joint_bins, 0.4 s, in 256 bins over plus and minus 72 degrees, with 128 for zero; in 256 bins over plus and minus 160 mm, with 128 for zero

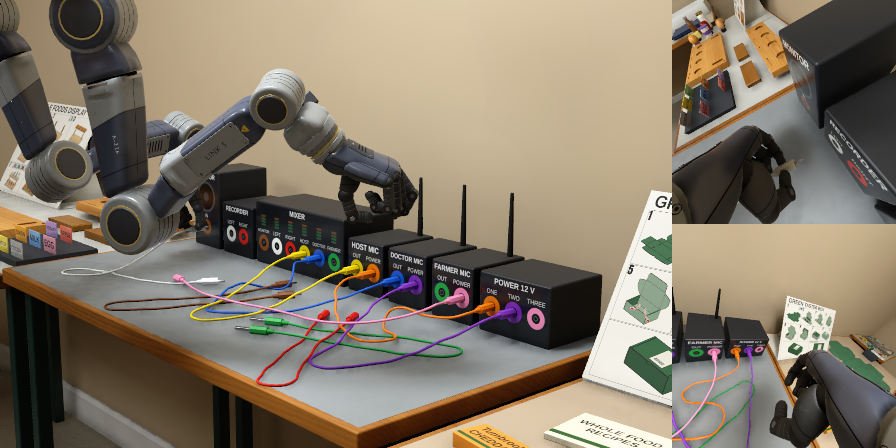R joints 48 14 16 111 20 -84 -12, 359 -522 211, 24 5 -97, 71 -69 14, 12, tips 17 28 106, 17 66 107, 7 43 74, -10 40 66, -22 39 59. L joints -50 29 61 81 -45 -81 86, 507 208 56, 21 -26 -94, -1 -96 27, 0, tips 18 -35 105, 19 -57 107, 7 -45 63, -10 -42 56, -22 -41 52. Torso joints 682. Base. Camera -623 -1589 504, 63 75 -20, 77 -64 0

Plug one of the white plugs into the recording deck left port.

128 128 128 128 128 128 128 33 128 128 128 128 128 128 128 128 128 128 128 128 128 128 128 127 127 129 130 131 127 127 0 128 128 128 128 128 128 128 128 128 127 127 127 128 127 127 128 128 128 128
